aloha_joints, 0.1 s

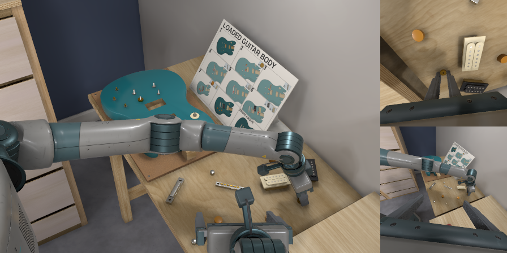R joints 75 37 -38 115 -79 86 -1, 551 -71 368, 14 73 -67, 98 -21 -3, 128. L joints 71 14 -61 51 -129 79 -150, 867 171 15, 32 0 -95, 0 100 0, 20. Torso joints 697. Base. Camera 355 -528 1101, 16 70 -70, 97 -24 -1
[1.234, 0.248, -1.065, 0.884, -2.254, 1.377, -2.611, 0.15, 1.315, 0.650, -0.662, 2.008, -1.383, 1.496, -0.016, 1.00, 0.697, 0.000, 0.000, 0.000]

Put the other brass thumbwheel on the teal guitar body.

[1.246, 0.252, -1.062, 0.894, -2.248, 1.393, -2.608, 0.11, 1.315, 0.650, -0.662, 2.009, -1.383, 1.496, -0.016, 1.00, 0.697, 0.000, 0.000, 0.000]
